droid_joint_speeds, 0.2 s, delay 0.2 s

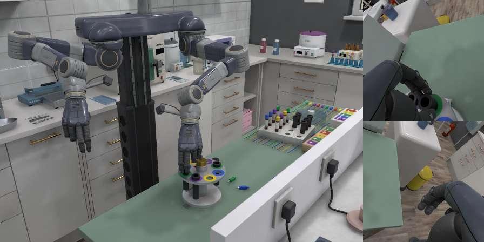R joints 106 101 -94 119 72 -52 46, 379 -440 246, 0 0 -100, 92 -39 0, 45, tips 15 17 124, 24 77 125, 7 77 126, -10 40 66, -21 39 60. L joints -6 85 -104 67 63 -46 47, 524 -172 135, 0 0 -100, -76 64 0, 20, tips 16 -29 124, 23 -63 125, 6 -64 125, -10 -43 56, -22 -41 51. Torso joints 704. Base. Camera 1278 -729 677, -75 54 -38, 59 80 -2

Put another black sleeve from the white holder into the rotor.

[-0.01, 0.00, 0.00, 0.00, 0.00, 0.00, 0.00, 0.52, 0.000, 0.000, 0.000, 0.000, 0.000, 0.000, 0.000, 0.000, 0.000, 0.000, 0.000, 0.000, 0.000, 0.000, 0.000, 0.00, -0.01, 0.00, 0.00, -0.01, 0.01, 0.00, 0.75, -0.001, 0.028, 0.001, 0.000, -0.017, 0.001, 0.000, -0.022, 0.003, 0.000, 0.000, 0.000, 0.000, 0.000, 0.000, 0.000, 0.000, 0.000, 0.00]
